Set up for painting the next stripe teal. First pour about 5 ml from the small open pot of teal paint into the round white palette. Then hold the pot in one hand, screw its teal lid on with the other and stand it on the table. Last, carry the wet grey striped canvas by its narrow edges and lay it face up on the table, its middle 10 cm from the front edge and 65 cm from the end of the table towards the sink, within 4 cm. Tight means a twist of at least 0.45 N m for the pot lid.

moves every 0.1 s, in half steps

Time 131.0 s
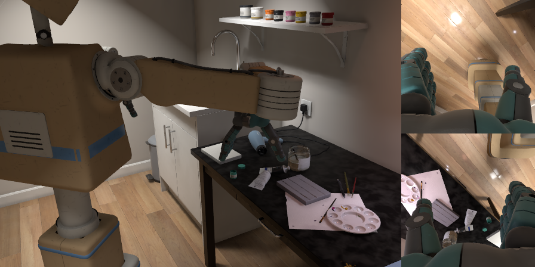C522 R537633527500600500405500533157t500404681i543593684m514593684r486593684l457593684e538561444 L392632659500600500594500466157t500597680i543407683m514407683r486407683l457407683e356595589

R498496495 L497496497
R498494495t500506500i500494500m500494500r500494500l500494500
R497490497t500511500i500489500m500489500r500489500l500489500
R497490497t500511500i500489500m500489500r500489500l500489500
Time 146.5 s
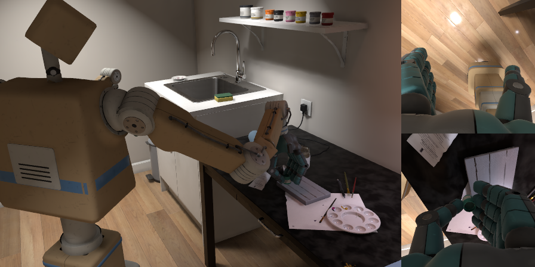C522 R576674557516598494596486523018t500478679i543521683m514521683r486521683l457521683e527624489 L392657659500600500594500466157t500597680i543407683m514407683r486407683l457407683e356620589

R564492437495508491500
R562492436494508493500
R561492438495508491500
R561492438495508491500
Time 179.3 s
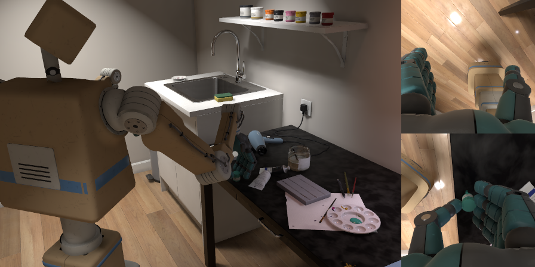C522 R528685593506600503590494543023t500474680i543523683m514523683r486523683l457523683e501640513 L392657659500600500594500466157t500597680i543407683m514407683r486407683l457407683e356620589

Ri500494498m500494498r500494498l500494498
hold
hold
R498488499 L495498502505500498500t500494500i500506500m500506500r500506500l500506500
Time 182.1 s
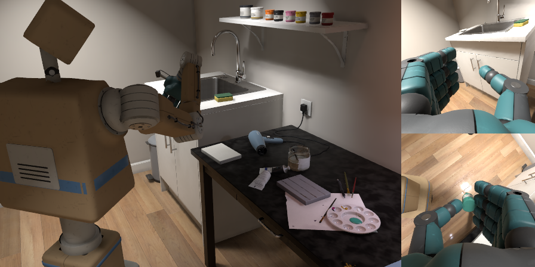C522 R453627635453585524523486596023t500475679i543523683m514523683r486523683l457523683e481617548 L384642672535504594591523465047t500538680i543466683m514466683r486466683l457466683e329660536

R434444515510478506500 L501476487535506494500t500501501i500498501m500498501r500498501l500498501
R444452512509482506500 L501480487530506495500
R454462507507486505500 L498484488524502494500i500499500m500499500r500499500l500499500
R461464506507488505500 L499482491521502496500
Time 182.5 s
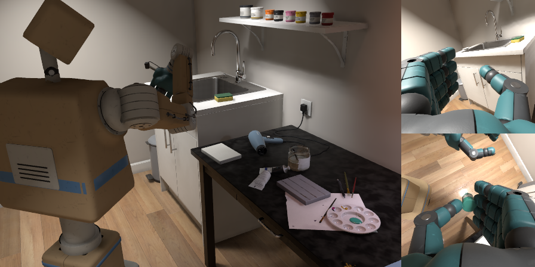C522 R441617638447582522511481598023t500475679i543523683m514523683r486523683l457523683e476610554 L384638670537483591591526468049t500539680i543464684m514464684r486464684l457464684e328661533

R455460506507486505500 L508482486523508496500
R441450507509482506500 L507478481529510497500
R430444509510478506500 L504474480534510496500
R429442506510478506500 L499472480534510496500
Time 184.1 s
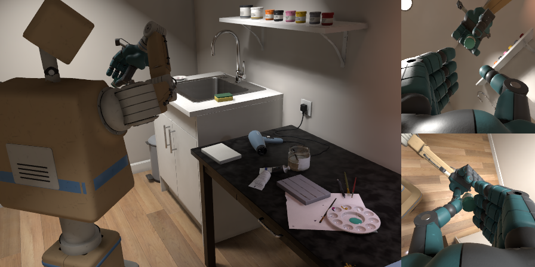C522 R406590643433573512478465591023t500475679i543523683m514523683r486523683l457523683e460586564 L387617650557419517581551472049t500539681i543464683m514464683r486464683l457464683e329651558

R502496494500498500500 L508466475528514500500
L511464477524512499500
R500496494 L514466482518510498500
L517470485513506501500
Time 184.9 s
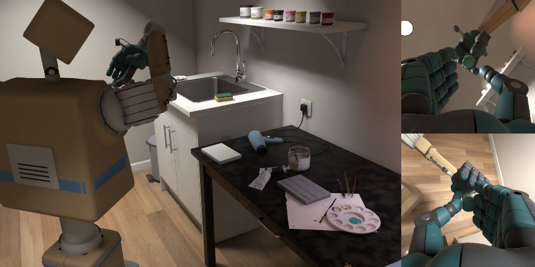C522 R406590643433573512478465591023t500474679i543523683m514523683r486523683l457523683e460585564 L391608645557418496579556474049t500539681i543464683m514464683r486464683l457464683e333645567

hold
hold
hold
hold
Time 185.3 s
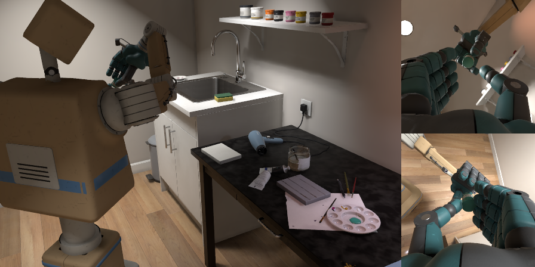C522 R406590643433573512478465591023t500474679i543523683m514523683r486523683l457523683e460585564 L391608645557418497579556474049t500539681i543464683m514464683r486464683l457464683e333645567

hold
hold
hold
hold
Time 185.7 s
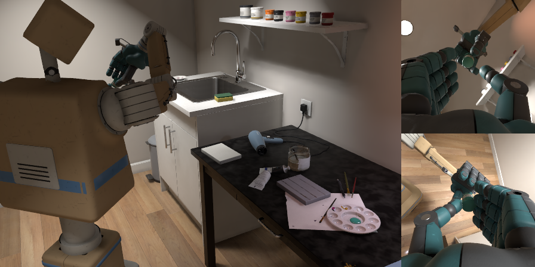C522 R406590643433573512477465591023t500474679i543523683m514523683r486523683l457523683e460585564 L391608645557418497579556474049t500539681i543464683m514464683r486464683l457464683e333645567

hold
hold
hold
hold
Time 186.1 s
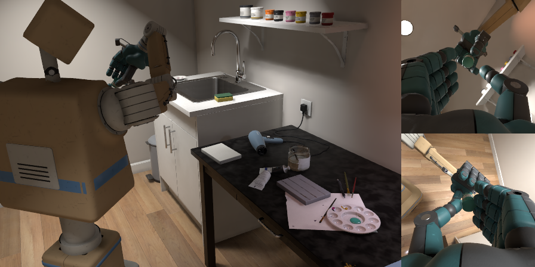C522 R406590643433573512478465591023t500474679i543523683m514523683r486523683l457523683e460585564 L391608645557418497579556474049t500539681i543464683m514464683r486464683l457464683e333645567

hold
hold
hold
hold
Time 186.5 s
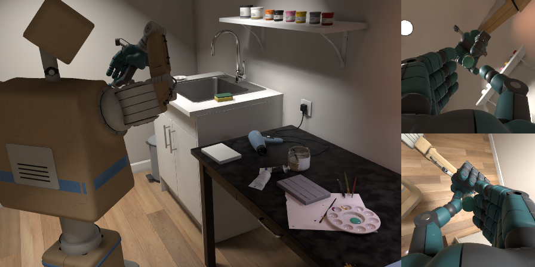C522 R406590643433573512478465591023t500474679i543523683m514523683r486523683l457523683e460585564 L391608645557418497579556474049t500539681i543464683m514464683r486464683l457464683e333645567

hold
L507488494t500497500i500503500m500503500r500503500l500503500
L514480493t500495499i500502500m500502500r500502500l500502500
L520472493t500498500
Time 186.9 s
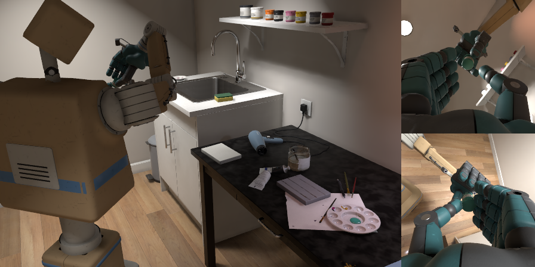C522 R406590643433573511477465591023t500474679i543523683m514523683r486523683l457523683e460585564 L393605644557418497579556474045t500537680i543466683m514466683r486466683l457466683e333646567

L523468492t500496499i500501500m500501500r500501500l500501500
L521470491t500487497i500505499m500505499r500505499l500505499
L516476493t500498500i500501500m500501500r500501500l500501500
L510484496t500492498i500504499m500504499r500504499l500504499
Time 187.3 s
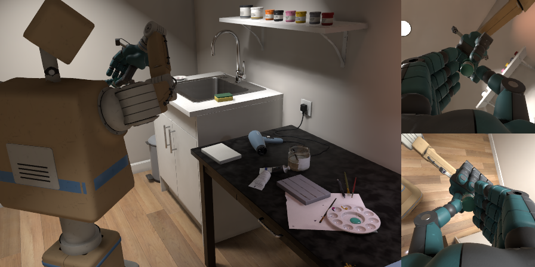C522 R406590643433573512478465591023t500474679i543523683m514523683r486523683l457523683e460585564 L397600644557418497579556474037t500531679i543469683m514469683r486469683l457469683e334646566

L509488495t500503502i500500501m500500501r500500501l500500501
Lt500503501
hold
hold
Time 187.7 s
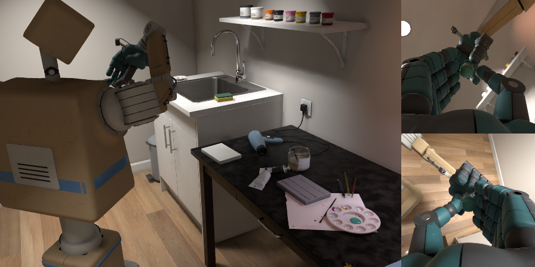C522 R406590643433573512477465591023t500474679i543523683m514523683r486523683l457523683e460585564 L398600644557418497579556474038t500533680i543469684m514469684r486469684l457469684e335647566

hold
hold
hold
L502492494
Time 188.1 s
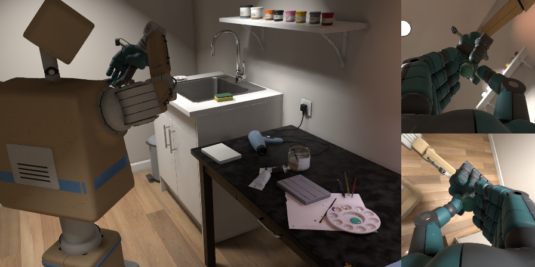C522 R406590643433573512477465591023t500474679i543523683m514523683r486523683l457523683e460585564 L398600644557418497579556474039t500533680i543469684m514469684r486469684l457469684e335647566

hold
L502494494
hold
hold
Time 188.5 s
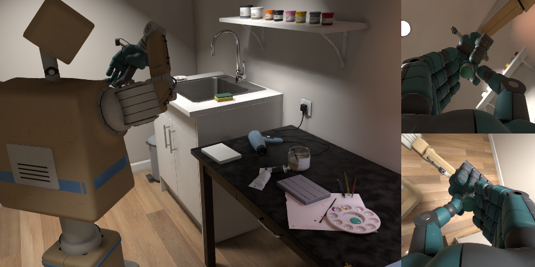C522 R406590643433573512477465591023t500474679i543523683m514523683r486523683l457523683e460585564 L398599643557418497579556474039t500533680i543469684m514469684r486469684l457469684e335647566

hold
hold
L501496498t500498501i500504500m500504500r500504500l500504500
Lt500492501i500509500m500509500r500509500l500509500
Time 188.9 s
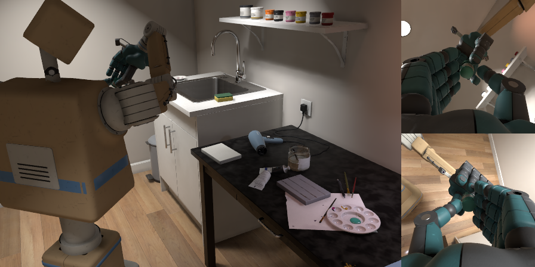C522 R406590643433573512478465591023t500474679i543523683m514523683r486523683l457523683e460585564 L398599644557418497579556474036t500533680i543471684m514471684r486471684l457471684e335647566

Lt500488500i500513500m500513500r500513500l500513500
Lt500499499i500500499m500500499r500500499l500500499
L502496494500500500500t500499498i500498499m500498499r500498499l500498499
Lt500499499i500502499m500502499r500502499l500502499
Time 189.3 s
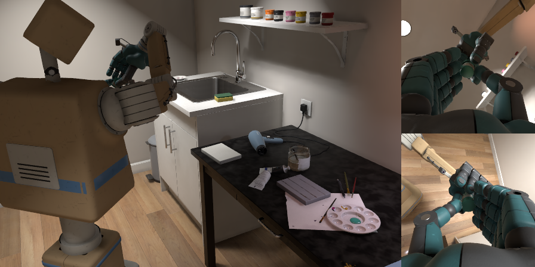C522 R406590643432573512477465591022t500474680i543522683m514522683r486522683l457522683e460585564 L398599644557418497579556474027t500527680i543474683m514474683r486474683l457474683e335647566

Lt500494499i500505500m500505500r500505500l500505500
Li500506500m500506500r500506500l500506500
hold
Lt500495499
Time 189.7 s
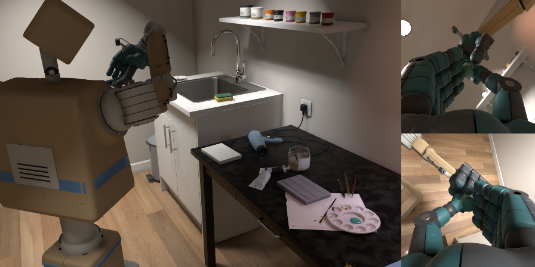C522 R406590643433573512478465591023t500474680i543522683m514522683r486522683l457522683e460585564 L398599644557418497579556474020t500525680i543479684m514479684r486479684l457479684e335647566

hold
Lt500494498i500503499m500503499r500503499l500503499
Lt500493498
Li500504499m500504499r500504499l500504499
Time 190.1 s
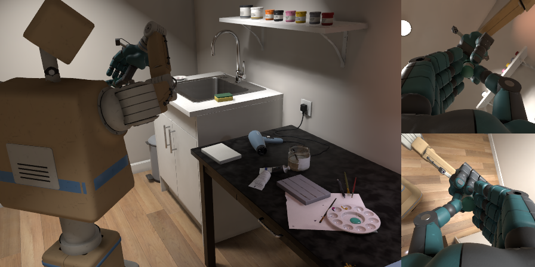C522 R406590643432573512478465591023t500474680i543522683m514522683r486522683l457522683e460585564 L398599644557418497579555474019t500524680i543479684m514479684r486479684l457479684e335647566

Lr500503499l500503499
hold
Lt500492498r500504499l500504499
R500496496497504501500t500513497 Lt500490497i500505498m500505498
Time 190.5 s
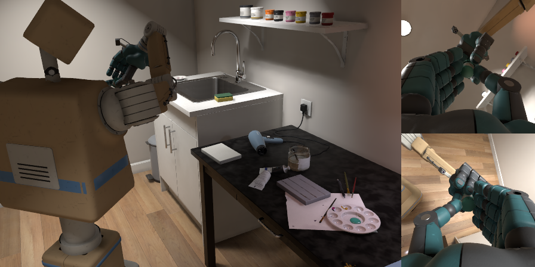C522 R406590643432573512478465591023t500474680i543522683m514522683r486522683l457522683e460585564 L398599644557418497579555474019t500524680i543479684m514479684r486479684l457479684e335647566

R500496496484518502500t500514496i500494499m500493498l500494499 Lr500505498l500505498
R500496496469534503500
R500496496464540503500 Lt500489496i500505498m500506498r500506498l500505498
R500498496464542503500 Lt500488495i500506498l500506498
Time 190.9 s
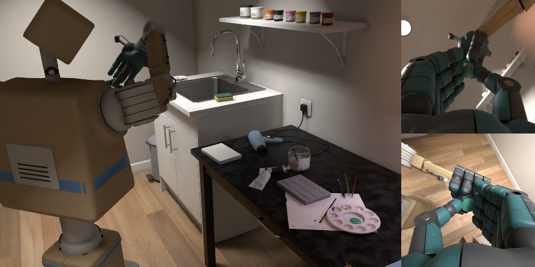C522 R406590643434574512503486599022t500473680i543521683m514522683r486522683l457521683e459585564 L398599644557418497579555474018t500523680i543480683m514480683r486480683l457480683e335647566

R500498496462542502500 Lt500487495
R501498496462542502500
R501496496462542502500 Lt500486495m500506498r500506498
R501498496462542504500
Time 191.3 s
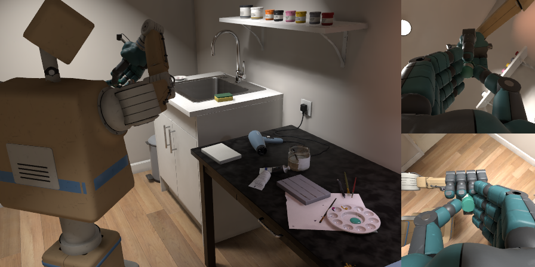C522 R405590643436576512534515593022t500474680i543522683m514522683r486522683l457521683e458583564 L398599644557418497579555474017t500523679i543480683m514480683r486480683l457480683e335647566

R501496498462542504500
R501496498466540504500
R501496496480524501500
R502498494494508500500
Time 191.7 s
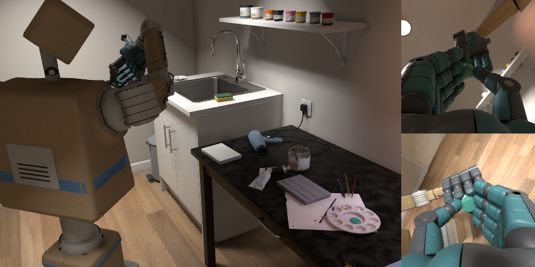C522 R405590643437577511553533578023t500473680i543522683m514522683r486522683l457522683e457581564 L398599644557418497579556474017t500523679i543480683m514480683r486480683l457480683e335647566

hold
Ri500494498l500494498
Rt500511497i500496499m500495498r500495498l500496499 Lt500483494i500508498m500508498r500508498l500508498
Rt500504499i500499499m500498499r500498499l500499499 Lt500481492i500509497m500509497r500509497l500509497
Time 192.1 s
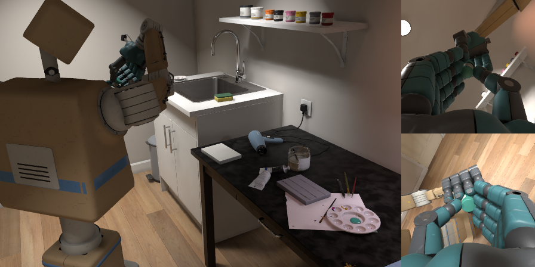C522 R405590643437577511553533578023t500473680i543522683m514522683r486522683l457522683e457581564 L398599644557418497579556474017t500523679i543480683m514480683r486480683l457480683e335647566

Rt500499500i500501500m500501500r500501500l500501500 Lt500480492
Rt500499500i500501500m500501500r500501500l500501500 Li500509497m500509497r500509497l500509497
Rt500498500i500502500m500502500r500502500l500502500 Lt500479492i500510497m500510497r500510497
Rt500498500i500503500m500503500r500503500l500503500 Lt500478491l500510497
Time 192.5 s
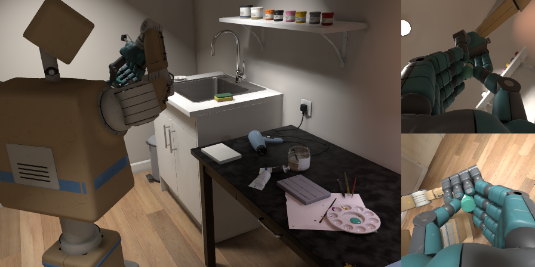C522 R405590643437577511553533578027t500471680i543524684m514524684r486524684l457524684e457581564 L398599644557418497579556474016t500522679i543480683m514480683r486480683l457480683e335647566

Rt500497500i500503500m500504500r500504500l500503500
Rt500497500 Lt500483493i500508497m500508497r500508497l500508497
Rt500497500
Rt500499500i500501500m500501500r500501500
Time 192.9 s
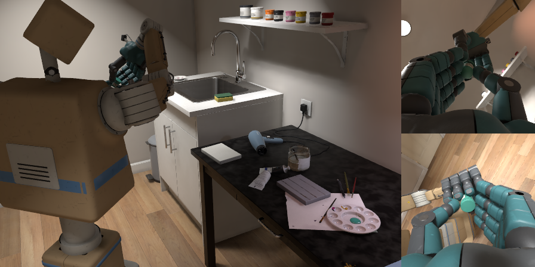C522 R405590643437577511554533578033t500468680i543527684m514527684r486527684l457527684e457581564 L398599644557418497579556474016t500522679i543480683m514480683r486480683l457480683e335647566

R502498494504496500500t500501500
R503498493520478497500
R504500491538456496500
R504500491546446497500i500501500m500501500r500501500l500501500
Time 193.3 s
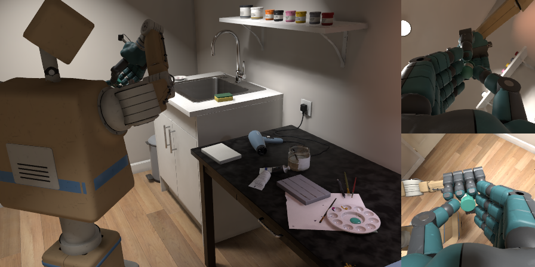C522 R406591643436576512535515593033t500469680i543527684m514527684r486527684l457527684e458583564 L398599643557418497579556474016t500522679i543480683m514480683r486480683l457480683e335647566

R503498493548446498500
R502498494549446496500t500499500i500501500m500501500r500501500l500501500
R502498494549446496500i500501500m500501500r500501500l500501500
R502496494547446495500
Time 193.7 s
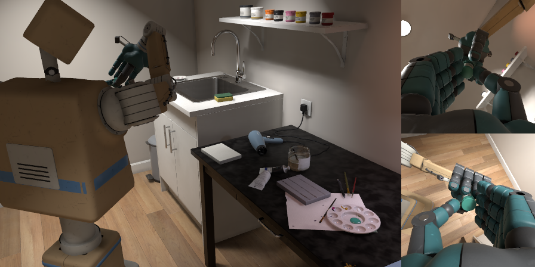C522 R406591643433574512494478597034t500468680i543528684m514528684r486528684l457528684e459586564 L398599644557418497579556474016t500522679i543480683m514480683r486480683l457480683e335647566

R502498494545450496500
R502498494527470498500
R500498494509490499500
hold
